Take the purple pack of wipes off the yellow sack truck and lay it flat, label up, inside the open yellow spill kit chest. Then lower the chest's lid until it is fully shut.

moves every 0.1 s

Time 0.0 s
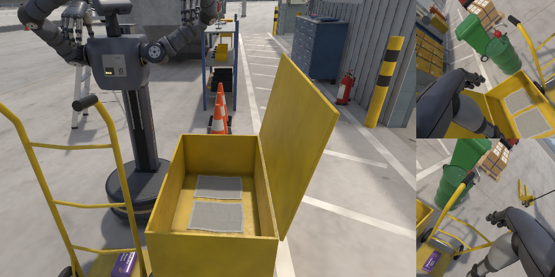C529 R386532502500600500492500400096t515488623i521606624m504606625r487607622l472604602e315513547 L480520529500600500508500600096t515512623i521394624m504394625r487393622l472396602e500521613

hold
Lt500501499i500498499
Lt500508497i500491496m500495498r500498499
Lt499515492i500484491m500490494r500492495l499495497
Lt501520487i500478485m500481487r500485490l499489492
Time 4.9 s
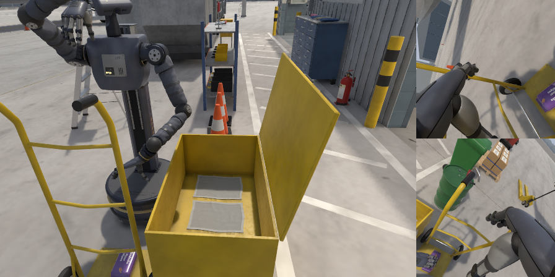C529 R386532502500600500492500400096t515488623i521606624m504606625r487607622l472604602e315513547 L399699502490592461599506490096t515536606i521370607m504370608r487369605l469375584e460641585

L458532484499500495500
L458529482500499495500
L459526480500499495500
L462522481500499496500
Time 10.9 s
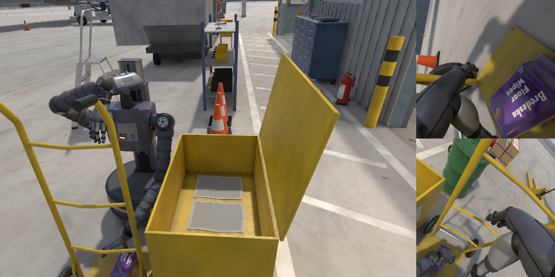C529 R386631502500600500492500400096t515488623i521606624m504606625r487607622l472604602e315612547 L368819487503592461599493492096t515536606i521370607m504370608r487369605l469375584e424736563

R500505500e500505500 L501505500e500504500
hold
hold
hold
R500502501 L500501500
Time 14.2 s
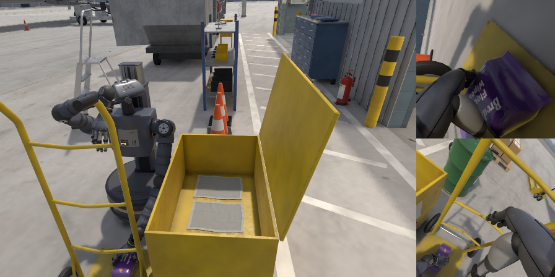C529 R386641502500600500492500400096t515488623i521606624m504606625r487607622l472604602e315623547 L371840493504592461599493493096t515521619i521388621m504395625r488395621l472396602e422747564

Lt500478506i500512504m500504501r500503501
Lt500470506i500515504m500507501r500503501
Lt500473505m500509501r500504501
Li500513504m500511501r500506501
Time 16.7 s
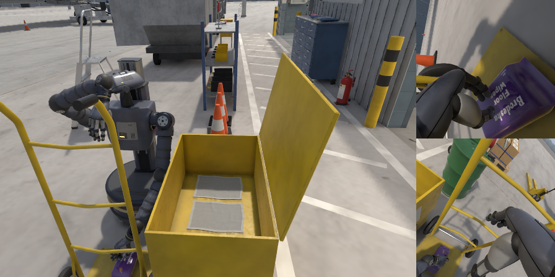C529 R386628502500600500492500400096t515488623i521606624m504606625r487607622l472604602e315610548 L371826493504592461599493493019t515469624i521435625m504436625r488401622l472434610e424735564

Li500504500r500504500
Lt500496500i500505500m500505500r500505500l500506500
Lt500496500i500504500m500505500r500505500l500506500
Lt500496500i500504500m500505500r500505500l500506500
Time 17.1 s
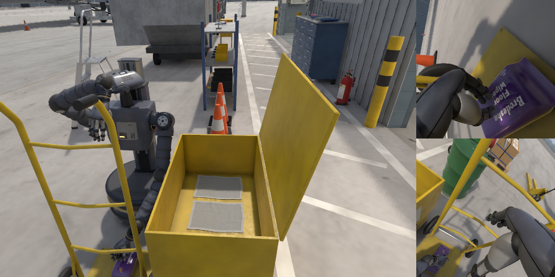C529 R386628502500600500492500400096t515488623i521606624m504606625r487607622l472604602e315610548 L371826493504592461599493493009t515466624i521441625m504442625r488407621l472442610e424735564

Lt500497500i500505500m500505500r499505500l501506500
Lt500496500i500505500m500505500r499505500
Lt500496500i500505500m500505500r500505500
Lt500498500i500504500m500502500r500508501l500499500
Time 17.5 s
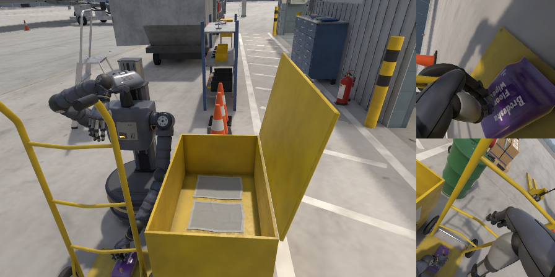C529 R386628502500600500492500400096t515488623i521606624m504606625r487607622l472604602e315610548 L371826493504592461599493493000t515461624i521446626m504448626r487413621l473447610e424735564

Lt500510500i500493499m500489500r500521500l500488500
Lt501513500i500481500m500475502r500511500l500479500
Lt501521500i500475501m500474501r500497499l500472499
Lt500528500i500475501m500477500r500484500l500476500
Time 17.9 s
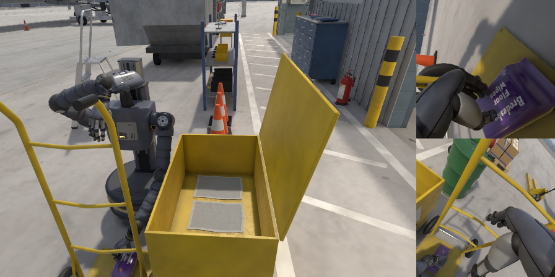C529 R386628502500600500492500400096t515488623i521606624m504606625r487607622l472604602e315610548 L371826493504592461599493493038t516478625i521426626m504423627r487422622l472422610e424735564

Lt499529500i500475501m500479499r500476500l499476496
Lt499529498i500470497m500474498r500478500l500479493
Lt500526494i500474494m500470493r500476496l500478488
Lt500524491i500470485m500470487r500475489l499475482
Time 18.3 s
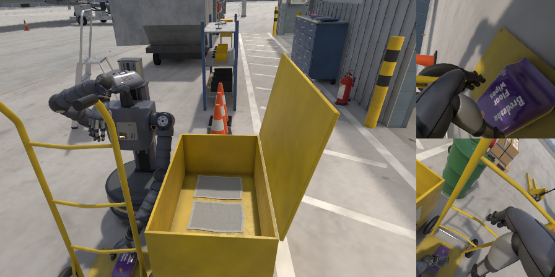C529 R386628502500600500492500400096t515488623i521606624m504606625r487607622l472604602e315610548 L371826493504592461599493493096t515514622i521392623m504390623r487392620l472394601e424735564

Lt503525485i500477485m500476485r501477486l497478481
Lt498518487i500485489
Lt499511490i500492493m500492494
Lm500496497r500494495l499496496
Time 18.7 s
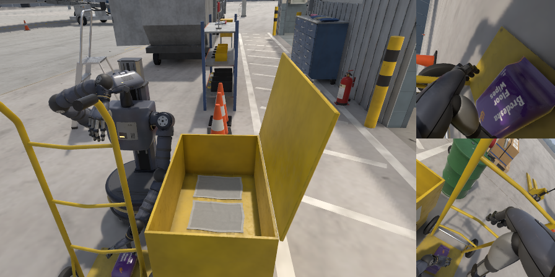C529 R386628502500600500492500400096t515488623i521606624m504606625r487607622l472604602e315610548 L371826493504592461599493493096t515535607i521372608m504371609r488373608l469377586e424735564

hold
R500503500e500503500 L500503500i500499499e500503500
R500510500e500510500 L500510500e500510500
R500518500e500518500 L500518500e500517500
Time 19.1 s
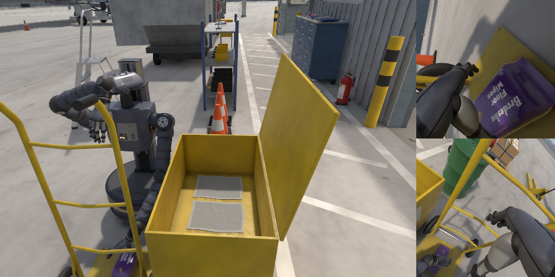C529 R386631502500600500492500400096t515488623i521606624m504606625r487607622l472604602e315612548 L371829493504592461599493493096t515536606i521370607m504369608r488369604l469375583e424737564

R500522500e500522500 L500522500e499520499
R500522500e500522500 L500522500e499520499
R500518500e501519501 L500518500e502521501
R500510500e501512501 L500510500e502515502
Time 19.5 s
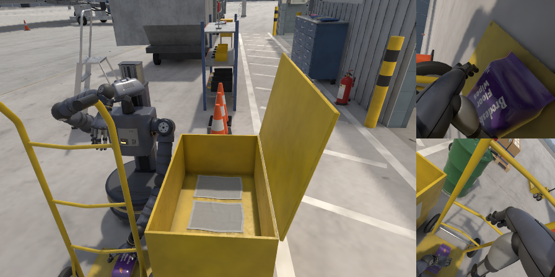C529 R386639502500600500492500400096t515488623i521606624m504606625r487607622l472604602e315621547 L371837493504592461599493493096t515536606i521370607m504369608r488369604l469375583e424746564

L500503500e501506501
hold
hold
hold
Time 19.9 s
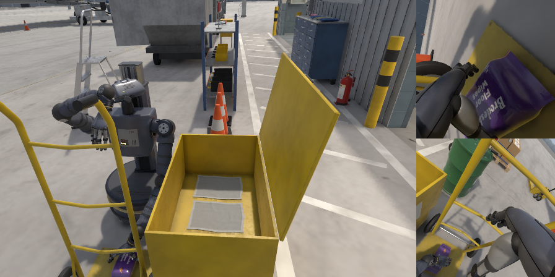C529 R386640502500600500492500400096t515488623i521606624m504606625r487607622l472604602e315622548 L371838493504592461599493493096t515536606i521370607m504369608r488369604l469375583e424747564

L501502500t500499502i500501502m500502502r500502502l501501502
L501504500t500496505i500505505m500505505r500505505l502504505
L501504500m500505505
L501504500t500496504i500507506m500506505r500505504l501503504
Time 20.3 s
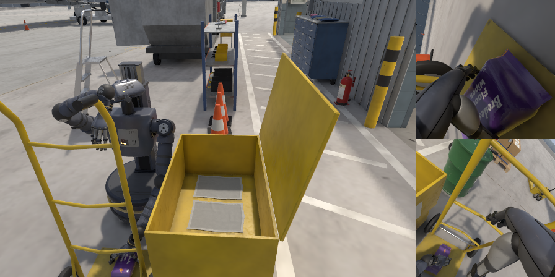C529 R386640502500600500492500400096t515488623i521606624m504606625r487607622l472604602e315622548 L371840493504592461599493493096t515532611i521375612m504374613r488374609l471379588e423747563

L501503500500501500500t500496503i500507505m500506505r500506504l501503504
Li500507505m500506504r500506504l501504504
Lt500497502i500507505m500506504r500505504l501505505
Lt500497501i500506504m500506504r500504503
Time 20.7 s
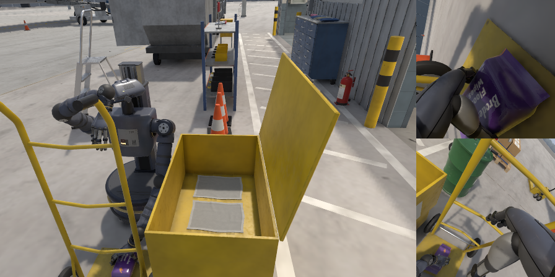C529 R386640502500600500492500400096t515488623i521606624m504606625r487607622l472604602e315622548 L372840493503592461599493492096t515529614i521382617m504381618r488380613l472383592e422746563

Lt500497502i500506504m500506504r500504503l500504504
Lt500496502i500507504m500506503r499505503l500505504
Lt500495503i500501500m500506503r499504503l500505504
Lt500495503m500505503r500504503l500505504
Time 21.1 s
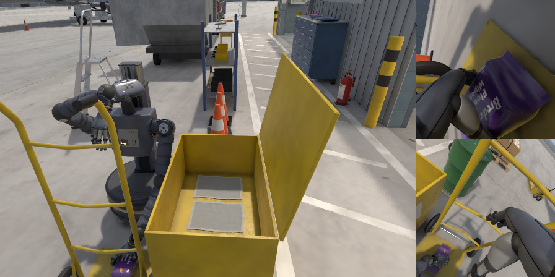C529 R386640502500600500492500400096t515488623i521606624m504606625r487607622l472604602e315622548 L371840493503592461599493492096t515524616i521388621m504388622r487385617l472389597e422746563

Lt500495503m500504503r500504503l500505504
Lt500496502m500505502r500505503
Lt500496502i500499500m500506501r500506503l500507504
Lt501500500m500506501r500506502l500506503
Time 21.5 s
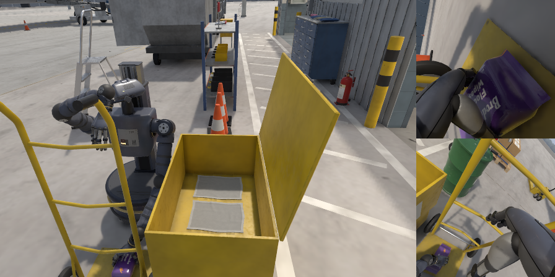C529 R386640502500600500492500400096t515488623i521606624m504606625r487607622l472604602e315622548 L372840493503592461599493492096t514519619i521386619m504393625r487392621l472396603e423746563

Lt501495502i500502501m500501501l500502501
Lt500485504i500507502m500504501
Lt500476506i500512504m500507501
Lt500477504i500511503m500510501r500505502
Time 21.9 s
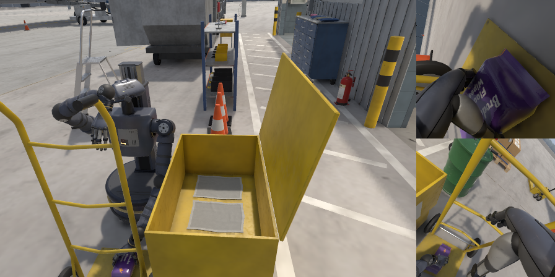C529 R386640502500600500492500400096t515488623i521606624m504606625r487607622l472604602e315622548 L372840492503592461599493492096t515514621i521389621m504392625r487392621l472397603e423746563

Lt499479503m500512501r500505501
Lt499480503
Lr501507502
R500498500 L500499500t498482503r501506502e501497499
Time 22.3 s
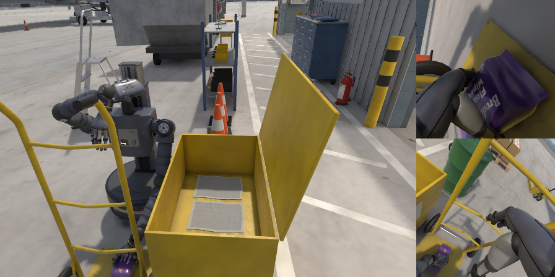C529 R386640502500600500492500400096t515488623i521606624m504606625r487607622l472604602e315622548 L371840492503592461599493492096t516513622i521390620m504391625r487392621l472397603e423746563

R500494500e500494500 L500495500e502494499
R500490500e500490500 L501490500e502490500
R500487501e499487500 L500485499e501486500
R500484501e499483500 L499481499t496482503m500513502r500507502e500483500
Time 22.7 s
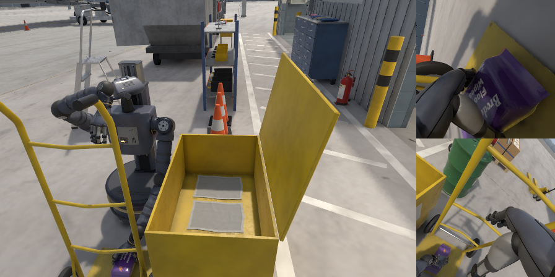C529 R386635502500600500492500400096t515488623i521606624m504606625r487607622l472604602e315618548 L372836493503592461599493492096t516513622i521390620m504391625r488392621l472397603e423742562

R500480501e500480500 L499477500e503482502
R500476501e501478500 L499474500e505482504
R500473501e502477501 L500472500e508483505
R500476500e501479501 L500475500t495482502r500508502e505482503
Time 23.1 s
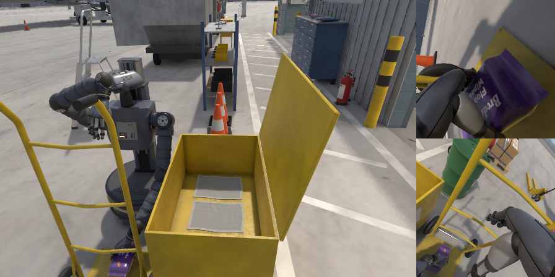C529 R385624502500600500492500400096t515488623i521606624m504606625r487607622l472604602e316609548 L372825493503592461599493492096t516513622i521390620m504391625r488392621l472397603e425735563

R500480500e500480500 L500479500e501480501
R500481500e500480499 L500480500e500480500
R500480501e500480500 L500478500t494484502i501511504m501515502r501509502e501480501
R500479501e500479500 L500478500e501480501
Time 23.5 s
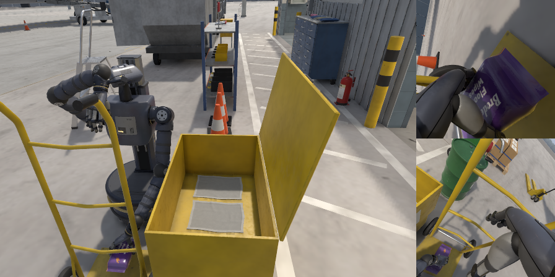C529 R386616502500600500492500400096t515488623i521606624m504606625r487607622l472604602e316600548 L372816493503592461599493492096t516513622i521388620m504390625r488391621l472397603e425726564

R500480501e500480500 L500479500t493485501i501512504e500480500
R500479500e500480500 L500478500e501480501
R500480500e500480500 L500478500e500479501
R500479501e500479500 L500478500e501479501
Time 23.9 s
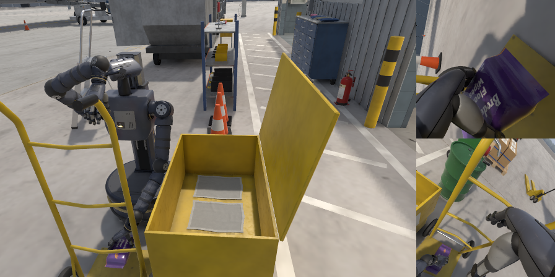C529 R386607502500600500492500400096t515488623i521606624m504606625r487607622l472604602e316592548 L372808493503592461599493492096t516512622i522388620m505390625r488391621l472397603e425717564

R500479501e500479500 L499478500e501479500
R500479501e500479500 L500479500e500479500
R500478501e500479500 L500478500t492486501r500510503e501480501
R500479500e500480500 L500478500e502480501
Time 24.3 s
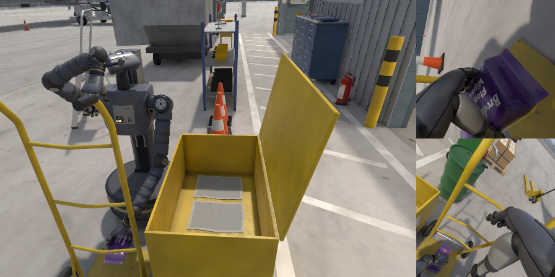C529 R385599502500600500492500400096t515488623i521606624m504606625r487607622l472604602e316583548 L372800493503592461599493492096t516512622i522388620m505390625r488391621l472397603e425708564

R500480500e500480500 L500478500e501480501
R500480500e500480500 L500479500t494487501i500512504m500516502r500512503e500479501
R500480501e500480500 L499479500e500479500
R500480501e500480500 L500479500e500480500
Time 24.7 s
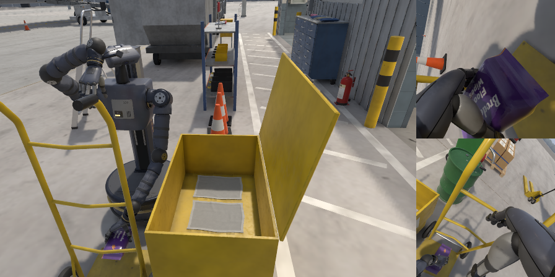C529 R385590502500600500492500400096t515488623i521606624m504606625r487607622l472604602e316574548 L372790493503592461599493492096t514512622i522389620m505390625r488391621l472397603e425700564

R500479501e500479500 L500478500e501480501
R500479500e500479500 L500479500e500480501
R500479501e500480500 L500478500e501480501
R500480501e500480499 L500479500t496487501i500513504e501480500
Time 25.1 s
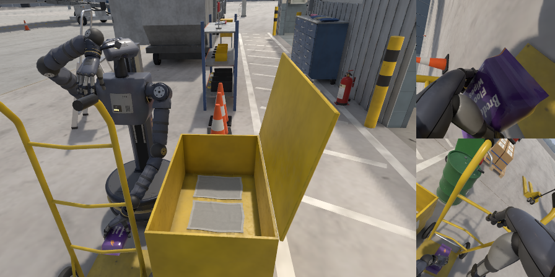C529 R385581502500600500492500400096t515488623i521606624m504606625r487607622l472604602e316565548 L372781493503592461599493492096t514512622i522389620m505390625r488391621l472397603e425691564

R500480501e500480500 L500479500e501480500
R500480500e500480500 L500479500e501480501
R500480500e500480500 L499478500e501480501
R500479501e500480500 L500478500e501480501
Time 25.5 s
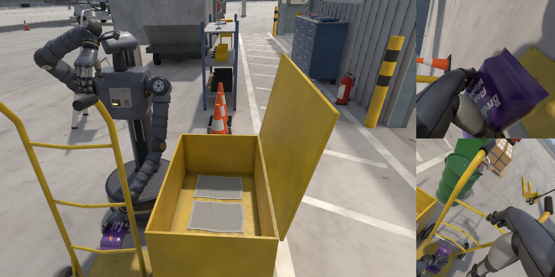C529 R385572502500600500492500400096t515488623i521606624m504606625r487607622l472604602e316557548 L372773493503592461599493492096t516513622i522389620m505391625r488392621l472397603e425682564

R500479501e500480500 L500478500e501480501
R500480501e500480500 L500479500e500480501
R500481501e500480500 L500480500e500480500
R500480500e500480500 L500479500e501480500
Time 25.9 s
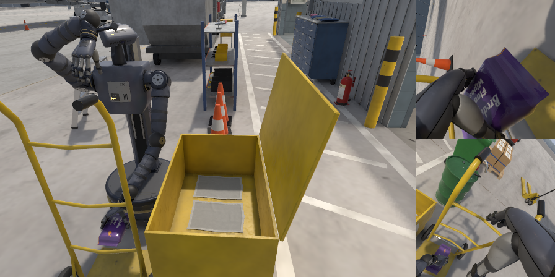C529 R385564502500600500492500400096t515488623i521606624m504606625r487607622l472604602e316548548 L372764493503592461599493492096t516513622i522389620m505391625r488392621l472397603e425674564

R500480500e500480500 L500479500e500479500
R500482501e499481499 L500482500e497478499
R500486501e498483498 L499485500e494478497
R500490500e498488499 L500489500e497485498
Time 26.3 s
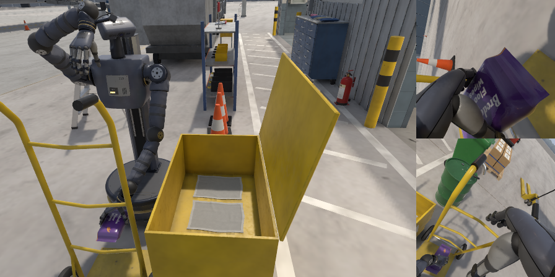C529 R386557502500600500492500400096t515488623i521606624m504606625r487607622l472604602e315540548 L372757493503592461599493492096t516513622i522389620m505391625r488392621l472397603e423664563

R500494500e499493500 L500493500e499492499
hold
hold
Lt495486502i501512504m499515502
hold
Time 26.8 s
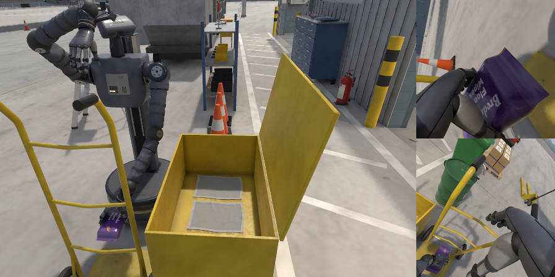C529 R386556502500600500492500400096t515488623i521606624m504606625r487607622l472604602e315538548 L372757493503592461599493492096t516513622i522390620m505391625r488392621l472397603e423662562

hold
L501485501
L502470502
L504457504
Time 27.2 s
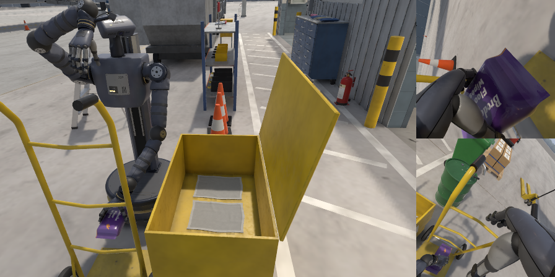C529 R385556502500600500492500400096t515488623i521606624m504606625r487607622l472604602e315538548 L372751493503592461599493492096t516514622i522390621m504392625r488393622l472397603e429665566

L506450505500499500500
L508445504499498500500
L510444504e534499506
L512443504500498501500e534495501
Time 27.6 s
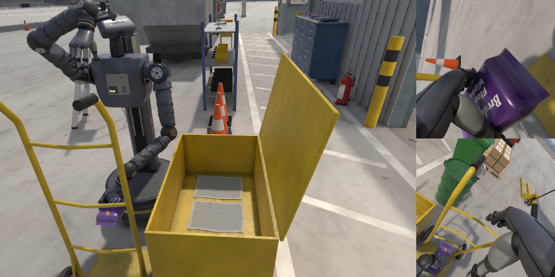C529 R386556502500600500492500400096t515488623i521606624m504606625r487607622l472604602e315538548 L376729495504592460600492494096t516514622i522390621m504391625r488392622l472397603e443666572

L514444505500497501500
L517445505500497500500
L519446505500497500500
L521446504500496500500
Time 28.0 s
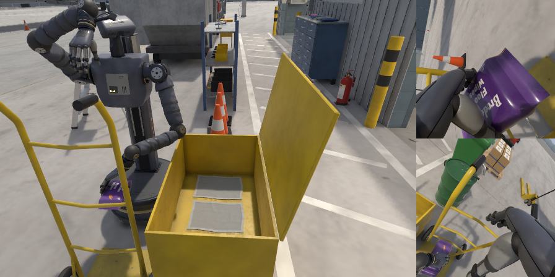C529 R386556502500600500492500400096t515488623i521606624m504606625r487607622l472604602e315538548 L383707498506592461600493498096t516514622i522390621m504391625r488392622l472397603e455664573

L524448505500496500500
L527449505500495500500
L529451506500494500500e521492501
L532453505500494501500e521491502
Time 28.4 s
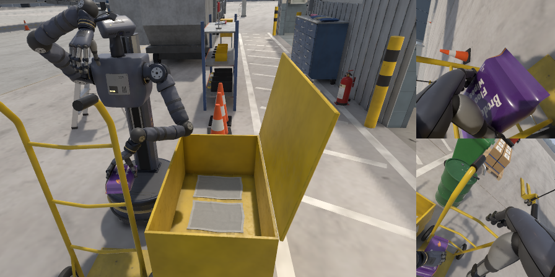C529 R386556502500600500492500400096t515488623i521606624m504606625r487607622l472604602e315538548 L393688500508592461600493504096t516514622i522390621m504391625r488392622l472397603e465660574

L535455506500494501500
L538458506500493500500
L541461506500492500500
L544465506500491500500
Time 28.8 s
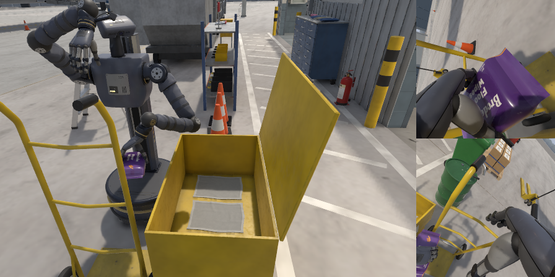C529 R386556502500600500492500400096t515488623i521606624m504606625r487607622l472604602e315538548 L410669503512592462599493516096t516514622i522390621m504391625r488392622l472397603e476655576

L546469507500491500500e528484514
L549475507500491500500e528484519
L551480507500490500500e528483524
L553488507500489499500e526484530
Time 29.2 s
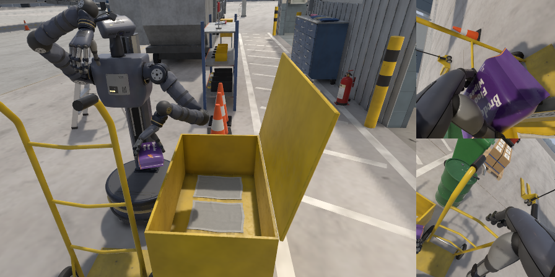C529 R386556502500600500492500400096t515488623i521606624m504606625r487607622l472604602e315538548 L428659506516592464596494527096t516514622i522390621m504391625r488392622l472397603e488648584

L554495507500489499500e521486534
L554503506500490500500e514491537
L553510506500490500500e507496537
L550519506500490499500t494484502i500511504m500514502r501510502
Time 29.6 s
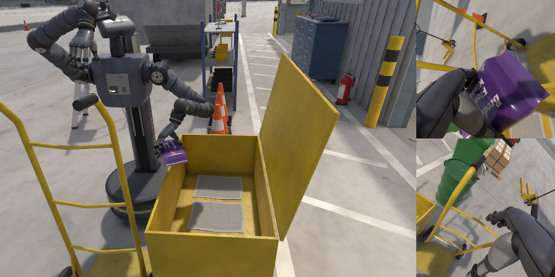C529 R386556502500600500492500400096t515488623i521606624m504606625r487607622l472604602e315538548 L454660510522592467590494543096t516514622i522390621m504391625r488392622l472397603e494644600

L547526506500490499500
L543533505500491499500
L539537505500492499500
L534541504500493499500
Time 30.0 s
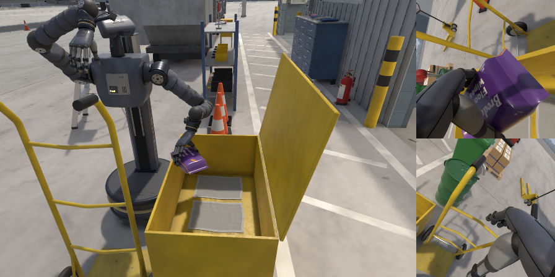C529 R386556502500600500492500400096t515488623i521606624m504606625r487607622l472604602e315538548 L473673512526592471583494555096t516514622i522389621m504391625r488392621l472397603e492646612

L530544504500494500500
L526547503500495500500e486512511
L523549503500495499500
L520550502499496499500
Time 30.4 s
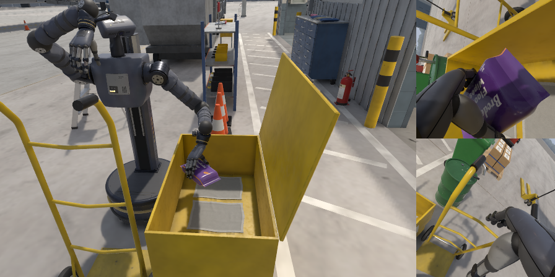C529 R386556502500600500492500400096t515488623i521606624m504606625r487607622l472604602e315538548 L485694514528592473579494562096t516514622i522389621m504391625r488392621l472397603e486651617

L517550502499496499500
L514551502500497500500
L512552502500497500500
L510552501
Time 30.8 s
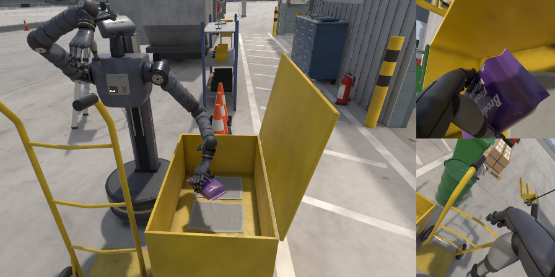C529 R386556502500600500492500400096t515488623i521606624m504606625r487607622l472604602e315538548 L492717514530592475575494565096t516514622i522389621m504391625r488392621l472397603e481655615

L508552501500498499500e484515485
L507550500
L505548501499499500500
L504543500499499500500
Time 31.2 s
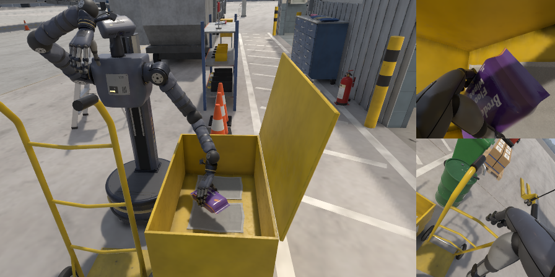C529 R386556502500600500492500400096t515488623i521606624m504606625r487607622l472604602e315538548 L496740515531592475574494567096t516514622i522389621m504391625r488392621l472397603e475661607

L501540501
L501534500
L500530501
L501523500
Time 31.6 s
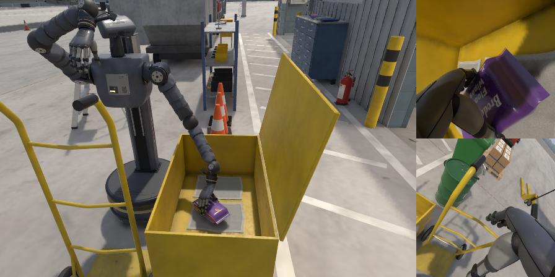C529 R386556502500600500492500400096t515488623i521606624m504606625r487607622l472604602e315538548 L496756515531592475573494568096t516514622i522389621m504391625r488392621l472397603e470664596

L500519500
L501514500
L500511500
hold
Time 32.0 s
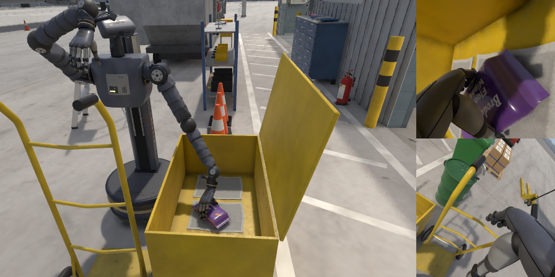C529 R386556502500600500492500400096t515488623i521606624m504606625r487607622l472604602e315538548 L497762515531592475574494567096t516514622i522389620m504391625r488392621l472397603e467663588

L499503501
hold
hold
L500499500500500500500
